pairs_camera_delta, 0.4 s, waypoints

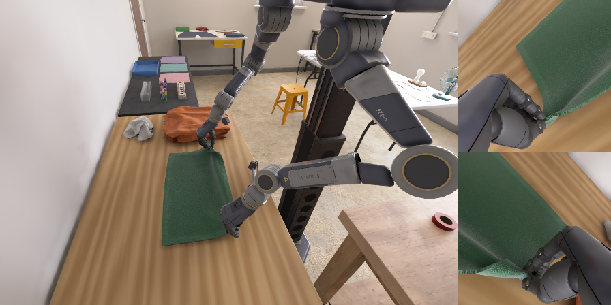R -98 -30 1046, 13 74 66, -95 29 -14, 2, tips 15 33 125, 22 49 125, 5 51 126, -13 48 123, -28 49 109. L 22 237 709, 13 76 63, 98 -18 2, 0, tips 17 -41 123, 22 -50 126, 4 -46 125, -13 -47 122, -27 -49 109. Base. Camera 1507, 4 -78 -62

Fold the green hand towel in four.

R: position x=+3 y=+1 z=+2 rotation rx=+0.1 ry=+0.1 rz=-0.1 grip=-2 thumb thumb_x=+3 thumb_y=+31 thumb_z=-12 index index_x=-3 index_y=-16 index_z=-7 middle middle_x=+0 middle_y=-9 middle_z=-4 ring ring_x=+0 ring_y=-2 ring_z=-1 little little_x=+0 little_y=+0 little_z=+0 | L: position x=+3 y=+2 z=+2 rotation rx=+0.0 ry=+0.2 rz=-0.2 grip=+1 thumb thumb_x=+1 thumb_y=-21 thumb_z=-9 index index_x=-2 index_y=+15 index_z=-7 middle middle_x=+1 middle_y=+6 middle_z=-4 ring ring_x=+0 ring_y=+0 ring_z=+0 little little_x=+0 little_y=+0 little_z=+0 | base forward=+0 left=+0 turn_left=+0.0
